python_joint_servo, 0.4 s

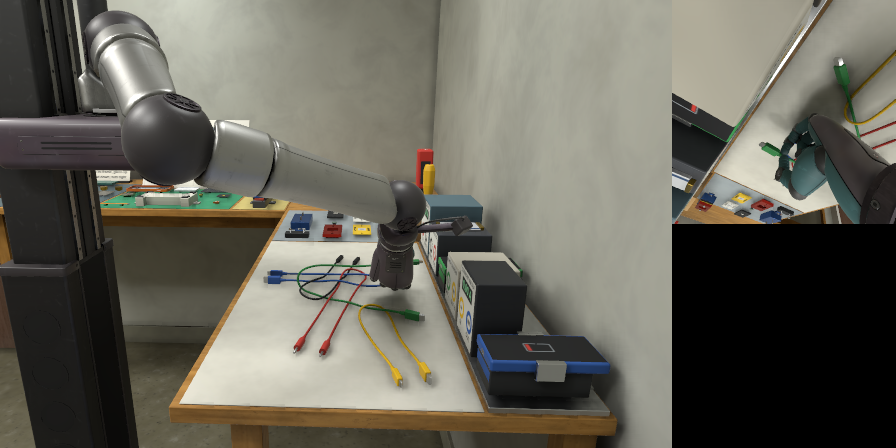R joints 58 110 72 84 112 -54 -74, 534 69 52, 4 97 -23, -4 -23 -97, 0, tips 16 37 107, 19 51 108, 7 45 63, -10 43 56, -22 42 51. Torso joints 851. Base. Camera 439 -809 377, -3 96 -27, 100 3 0
arm.servo_j([1.019, 1.918, 1.255, 1.469, 1.949, -0.950, -1.289])
arm.gripper.move(0.000)
arm.move_thumb(0.016, 0.037, 0.107)
arm.move_index(0.019, 0.051, 0.108)
arm.move_middle(0.007, 0.045, 0.063)
arm.move_ring(-0.010, 0.043, 0.056)
arm.move_little(-0.022, 0.042, 0.051)
torso.move(0.851)
base.move(0.000, 0.000, 0.000)

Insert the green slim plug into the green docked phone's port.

arm.servo_j([0.972, 1.920, 1.259, 1.379, 2.036, -0.957, -1.384])
arm.move_thumb(0.018, 0.043, 0.104)
arm.move_index(0.020, 0.046, 0.105)
arm.move_middle(0.006, 0.045, 0.063)
